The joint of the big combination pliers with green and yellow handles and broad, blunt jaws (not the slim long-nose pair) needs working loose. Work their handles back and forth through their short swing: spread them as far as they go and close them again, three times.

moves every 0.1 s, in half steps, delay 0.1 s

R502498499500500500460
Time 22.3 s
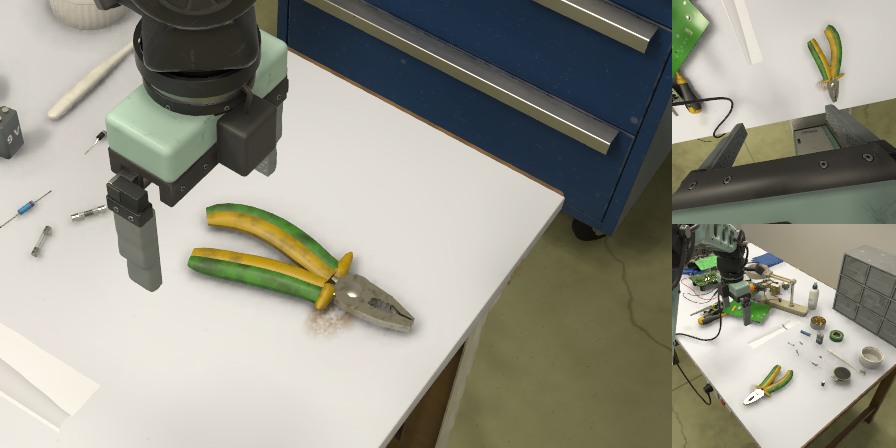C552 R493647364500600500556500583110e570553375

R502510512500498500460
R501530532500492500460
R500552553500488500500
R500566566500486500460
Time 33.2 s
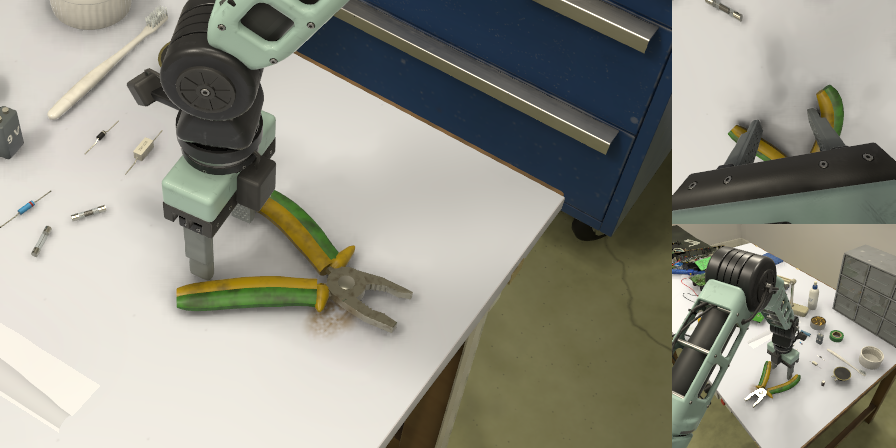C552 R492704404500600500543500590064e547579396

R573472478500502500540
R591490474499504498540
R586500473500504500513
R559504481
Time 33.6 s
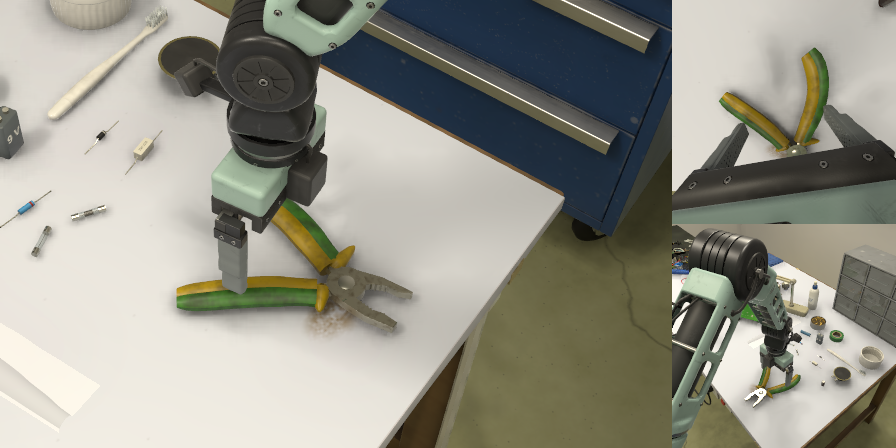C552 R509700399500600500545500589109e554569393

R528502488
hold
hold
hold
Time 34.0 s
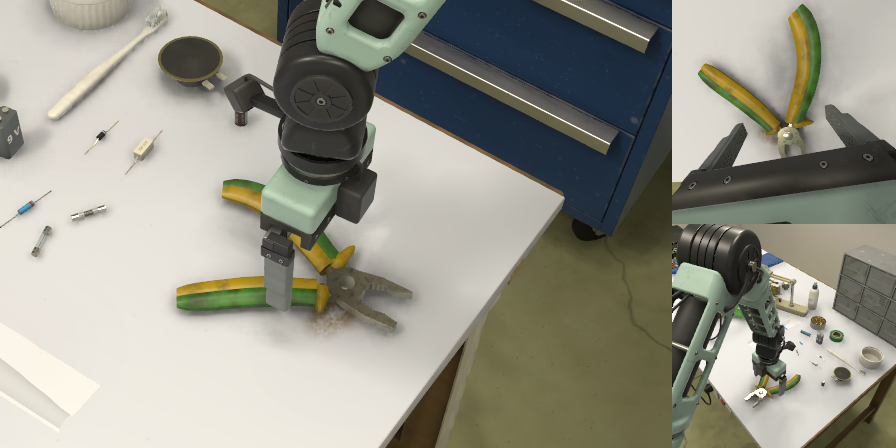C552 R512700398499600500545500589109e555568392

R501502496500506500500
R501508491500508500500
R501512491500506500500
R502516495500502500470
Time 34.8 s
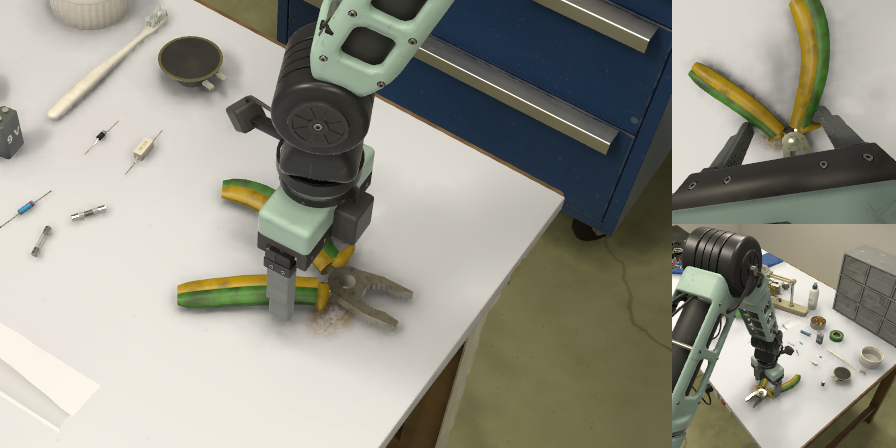C552 R512707397500600500549500587079e551572392

hold
R502498499502502499475
hold
R501498497500500500500
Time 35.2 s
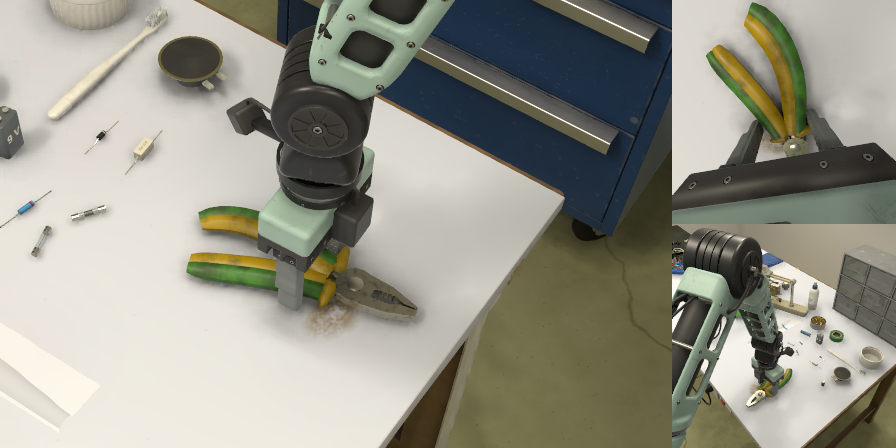C552 R512707397500600500549500587061e551572391

hold
R501498497500500500513
hold
hold
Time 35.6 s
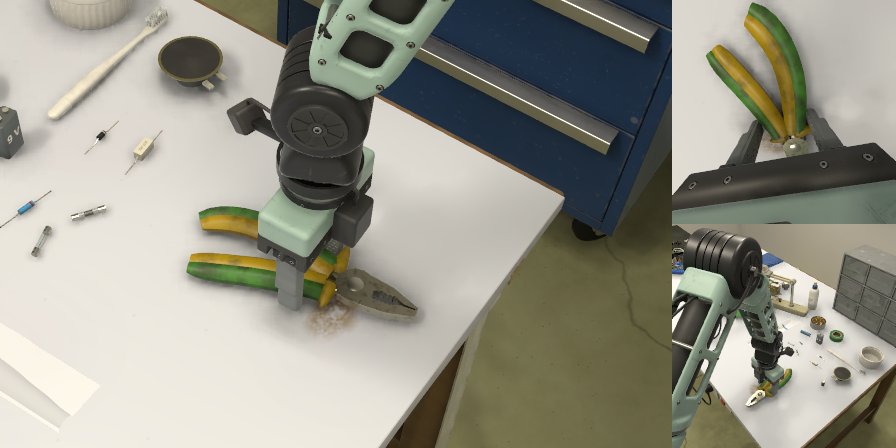C552 R512707397500600500549500587072e551572391

R500498500
R500494500500498500500
R496478501500492500500
R492462503500484500460
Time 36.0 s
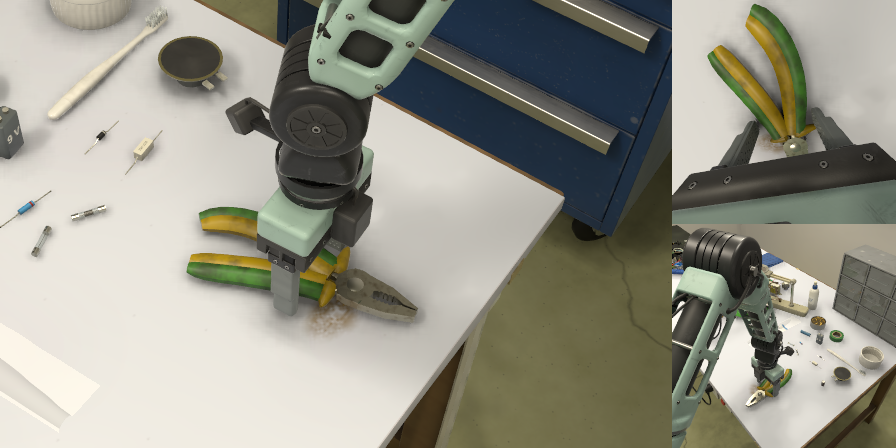C552 R512705397500600500547500588074e552571391

R477464508500480500460
R464478513500478500460
R457488516500480500500
R451492518500478500460
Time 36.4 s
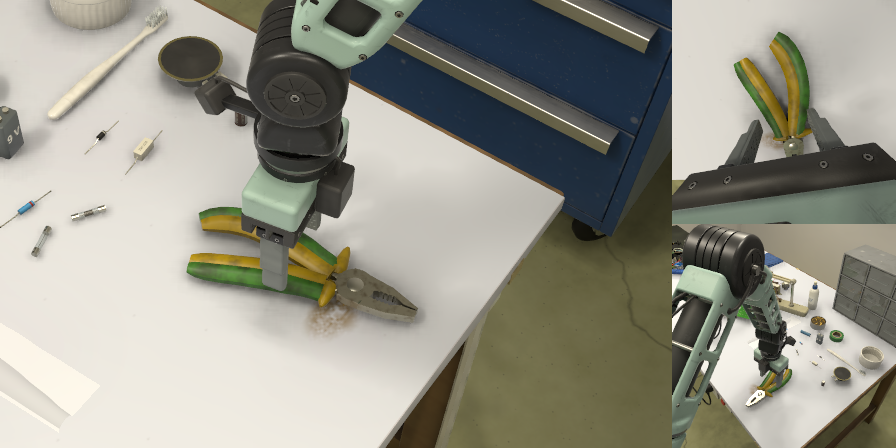C552 R505700399500600500534500594034e553570394

R437496519500470500466
R426504520500466500500
R446504515501474502500
R474502509501486502500
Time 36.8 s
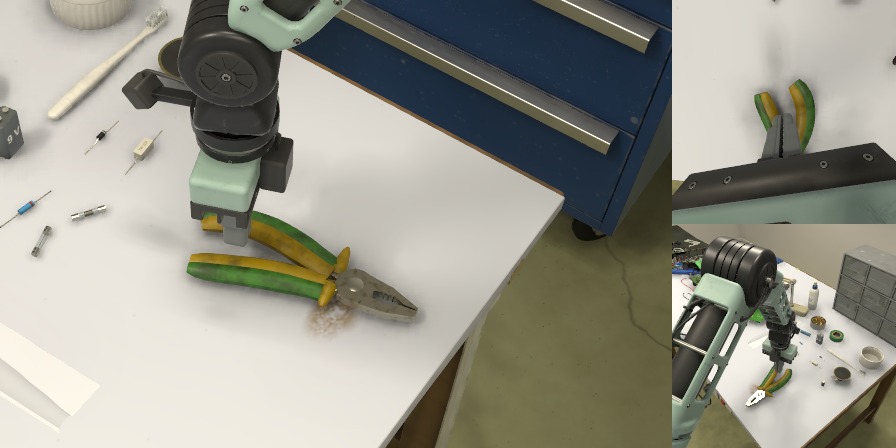C552 R493700403500600500515500599000e549577398

hold
hold
R501500497
hold
hold
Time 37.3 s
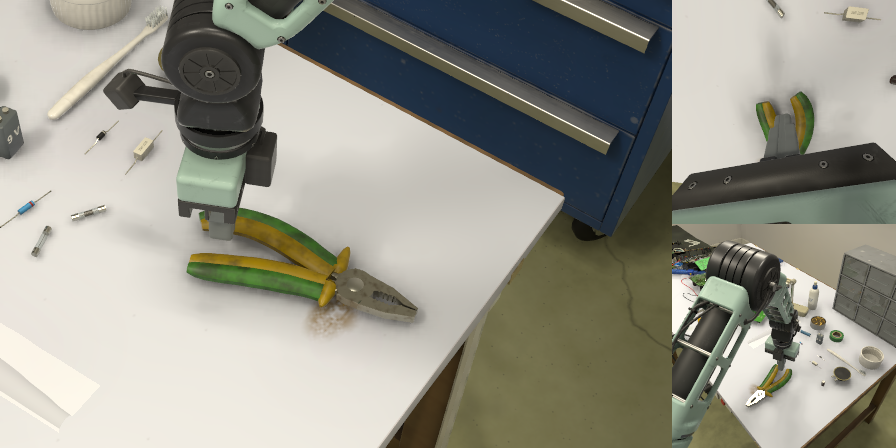C552 R492701403500600500513500599000e548578399

R500508500500502500500
R501520502500504500500
R501528502
R502526499500508500540
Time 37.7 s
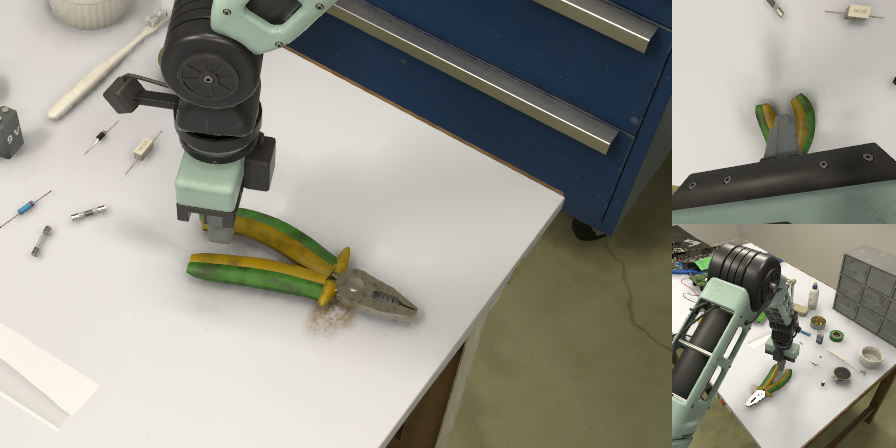C552 R492703404500600500514500599000e547580399

R501516497500534500500
R501506497500558500540
R499498498501546502540
R500498500501520502540
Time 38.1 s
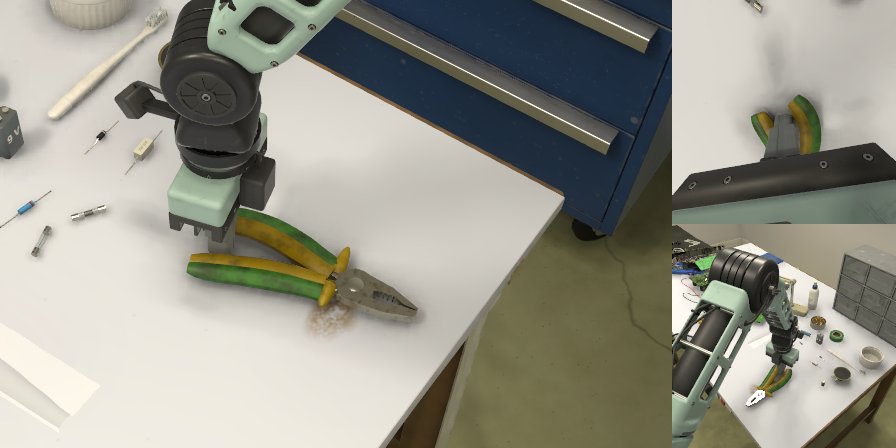C552 R492707404500600500540500592002e545582396

R502498499500504500540
R502498499500500500536
R502498499
R502498499500500500490
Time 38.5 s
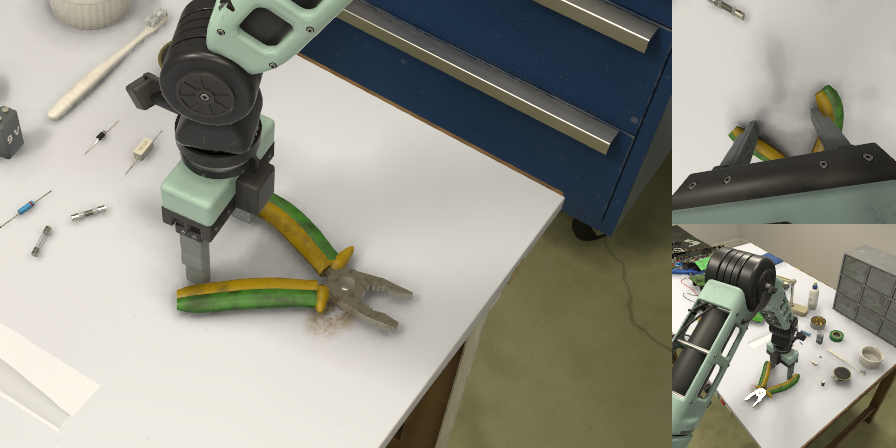C552 R492707404500600500543500590074e545582396

hold
hold
hold
hold
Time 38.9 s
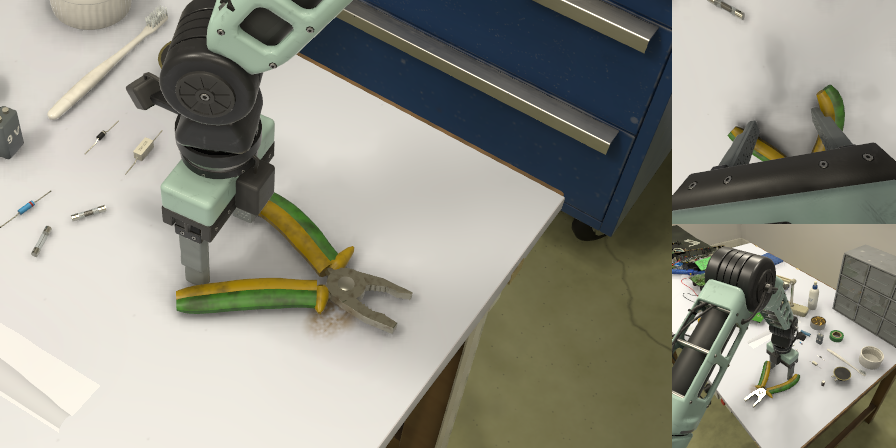C552 R492707404500600500543500590064e545582396

hold
R502494499
R506478498
R513460495500500500540
R541460485500500500540
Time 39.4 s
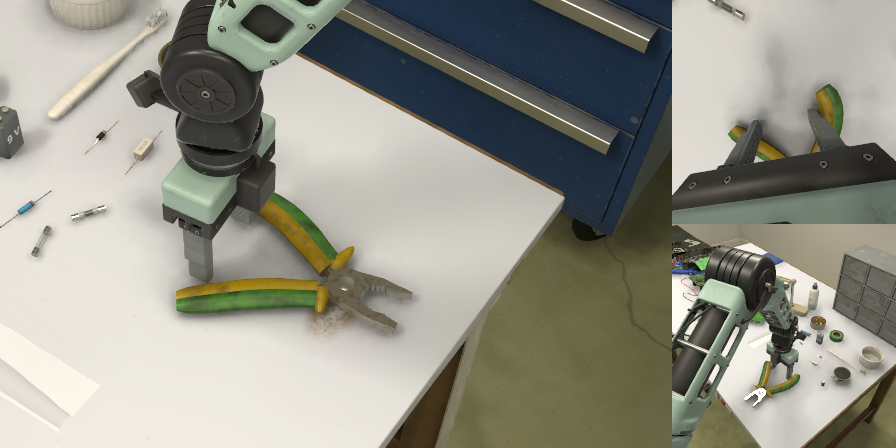C552 R492704404500600500543500590064e547579396

R572472476500502500540
R590490472500504500531
R586500473500504500500
R559504481
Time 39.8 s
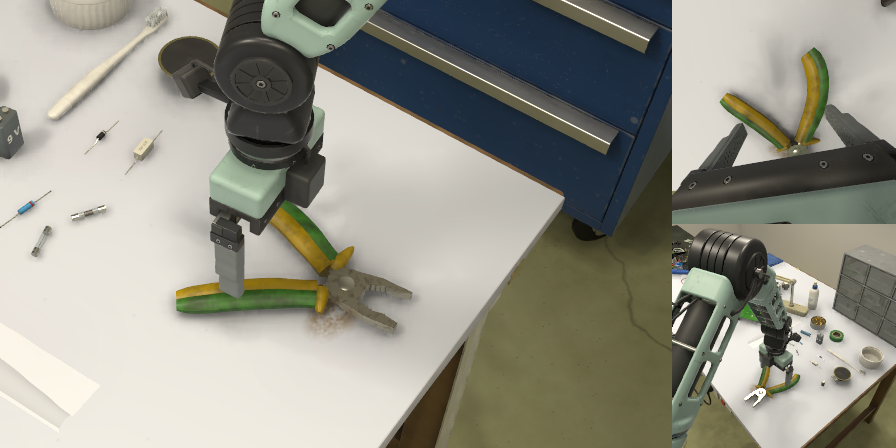C552 R506700399500600500545500589109e554569393

R528502490
hold
R501500497
hold
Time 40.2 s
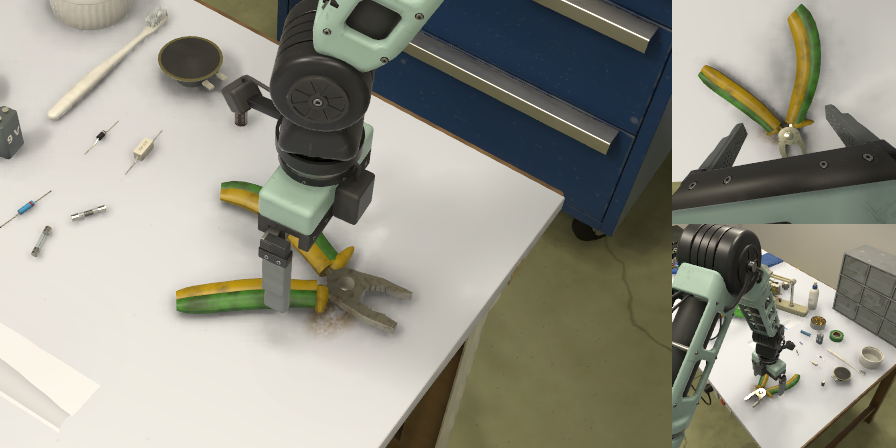C552 R512701398500600500545500589109e555568392

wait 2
R501508496502504499500
R499520492502506499470
R499528492500504500500
R501526497
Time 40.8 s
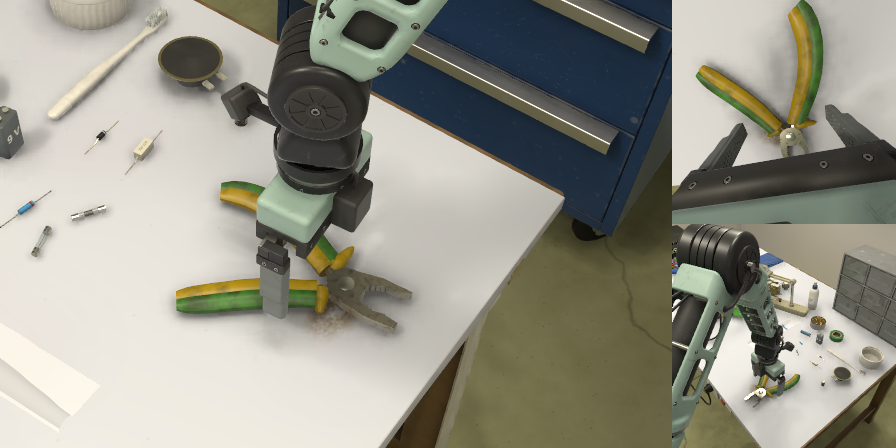C552 R511703397500600500548500588109e552571391

R502516499
hold
hold
R502498499500500500475
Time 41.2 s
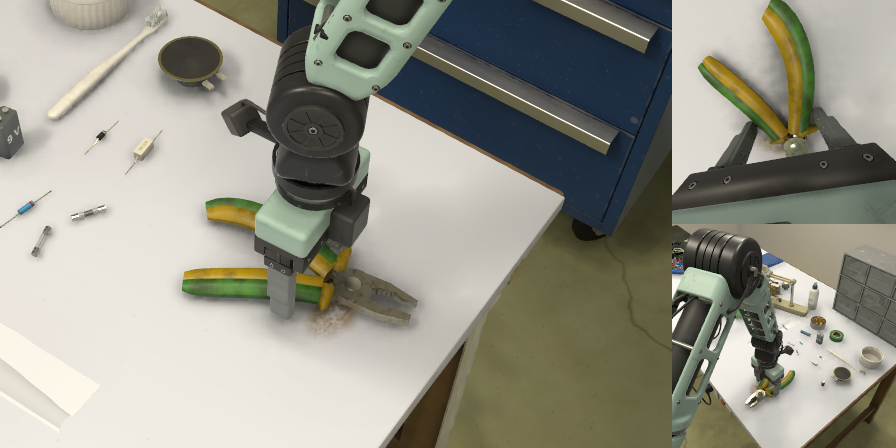C552 R512706397500600500548500588079e551572391

hold
R500498500
hold
R500498500501500502491
hold
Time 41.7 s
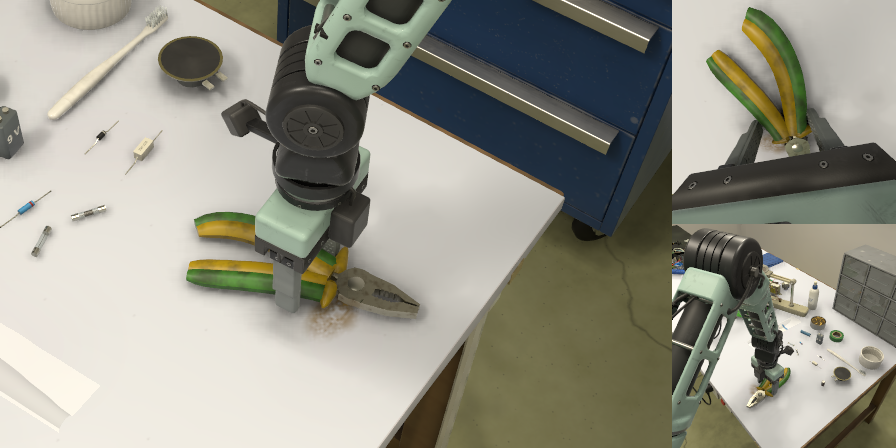C552 R512706397500600500548500588062e551572392

hold
R502498499502500499517
hold
hold
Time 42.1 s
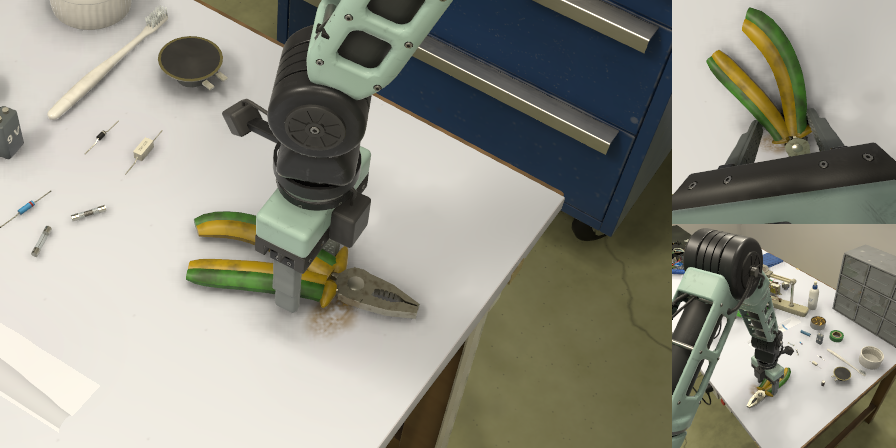C552 R512706397500600500548500588062e551572391

hold
hold
hold
R499494498500500500530
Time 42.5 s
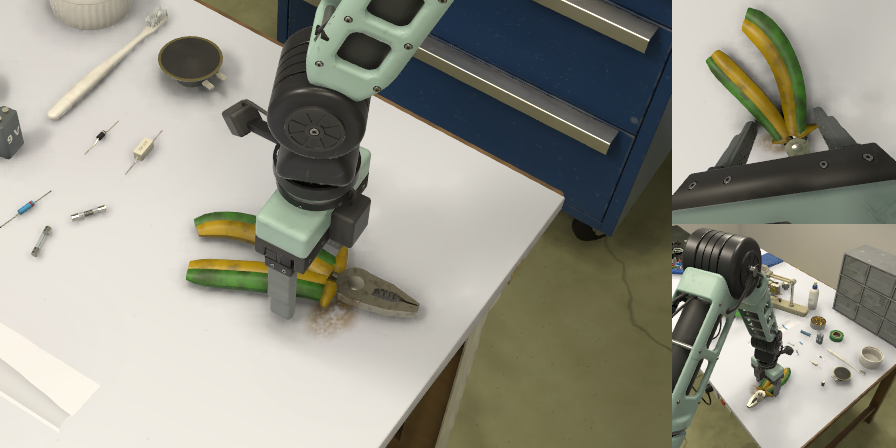C552 R512706397500600500548500588079e551572391

R499478498
R499454498
R502426499
R502404499
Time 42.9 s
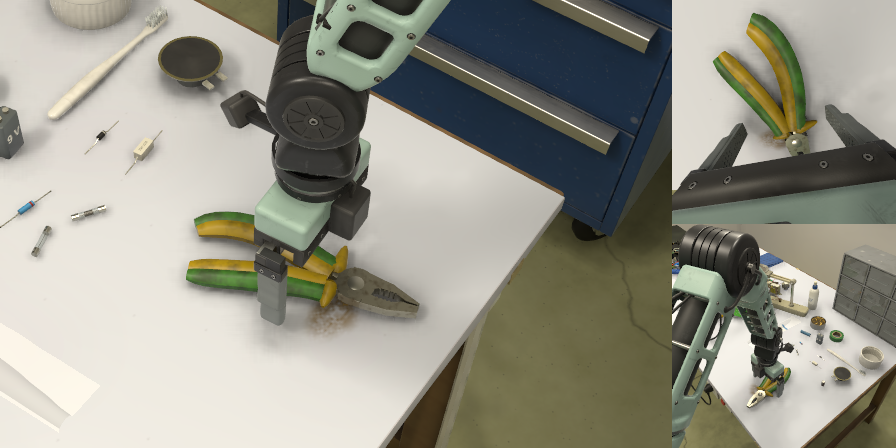C552 R511700397500600500548500588109e556567390

R502396499
R502404499
R502422499
R501446497
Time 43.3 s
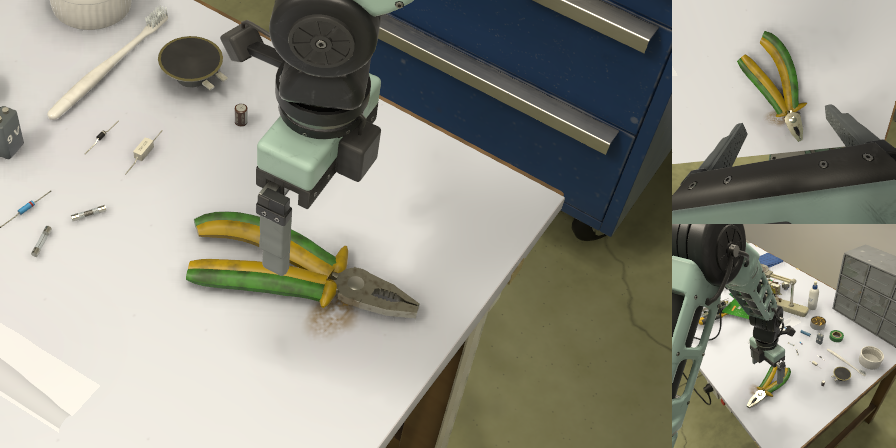C552 R512681397500600500548500588109e567556389

R499472498
hold
hold
hold
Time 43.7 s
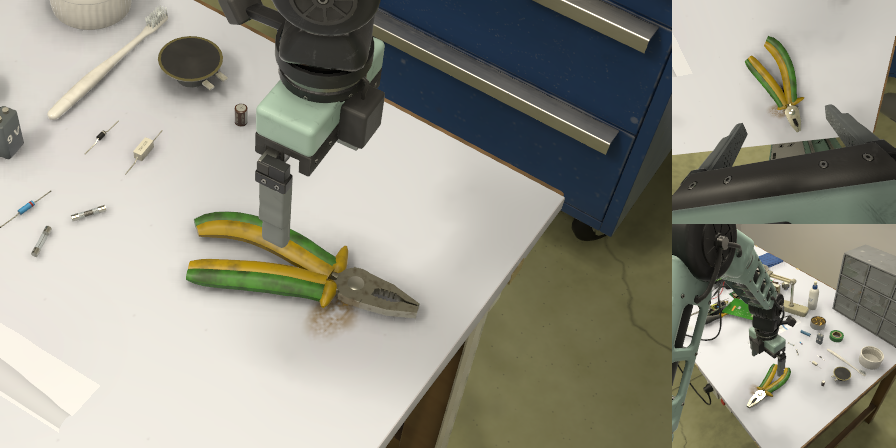C552 R511676397500600500548500588109e569554389

R502498499
hold
hold
hold
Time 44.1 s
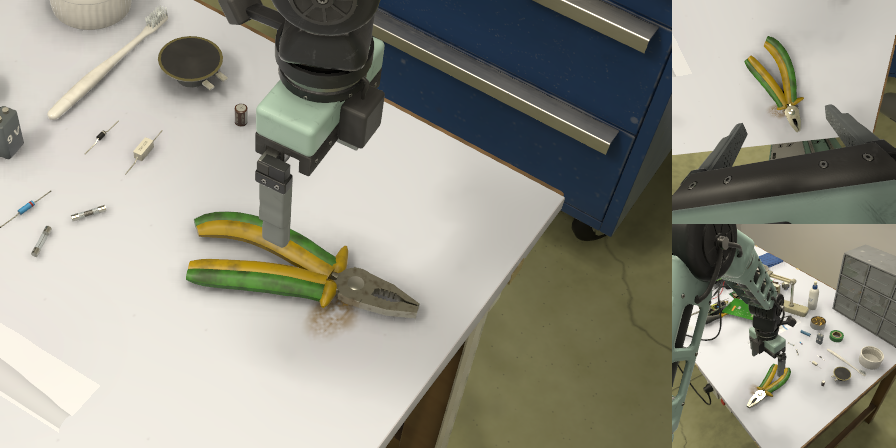C552 R511676397500600500548500588109e569554389

hold
hold
hold
hold
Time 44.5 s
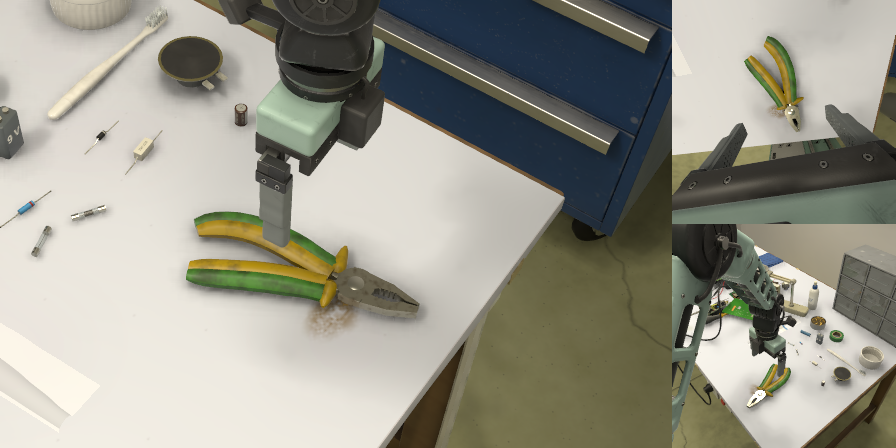C552 R511676397500600500548500588109e569554389

done
